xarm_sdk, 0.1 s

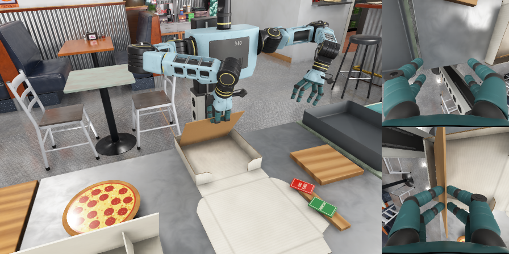R 384 -180 192, -43 0 -90, 90 1 -43, 3, tips 18 -11 128, 19 9 128, -19 9 129, -19 -9 128. L 329 268 161, 0 -34 -94, 0 -94 34, 81, tips 19 49 131, 19 -48 131, -19 -48 131, -19 48 131. Base. Camera 1133 -508 622, -83 25 -50, 32 95 -5
right.set_servo_cartesian([384.1, -180.4, 192.4, -154.7, 0.1, 90.4])
right.set_gripper_position(25)
right.move_thumb(18.3, -10.7, 128.3)
right.move_index(18.6, 8.8, 128.5)
right.move_middle(-18.6, 9.5, 128.5)
right.move_ring(-18.6, -9.3, 128.3)
left.set_servo_cartesian([329.1, 267.5, 161.1, 159.9, -0.1, 0.0])
left.set_gripper_position(614)
left.move_thumb(18.6, 48.5, 130.9)
left.move_index(18.6, -48.4, 130.8)
left.move_middle(-18.6, -48.1, 131.0)
left.move_ring(-18.6, 48.0, 131.0)
base.move(0.0, 0.0, 0.0)

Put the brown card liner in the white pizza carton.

right.set_servo_cartesian([410.4, -179.9, 165.7, -155.0, 0.1, 90.4])
right.set_gripper_position(61)
right.move_thumb(18.3, -14.4, 128.8)
right.move_index(18.6, 13.1, 128.9)
right.move_middle(-18.6, 13.3, 129.0)
right.move_ring(-18.6, -13.7, 128.8)
left.set_servo_cartesian([329.3, 267.6, 161.1, 159.8, 0.0, 0.0])
left.set_gripper_position(618)
left.move_thumb(18.6, 49.1, 130.9)
left.move_index(18.6, -48.8, 130.7)
left.move_middle(-18.6, -48.3, 131.0)
left.move_ring(-18.6, 48.3, 131.0)
base.move(0.1, 0.1, 0.0)
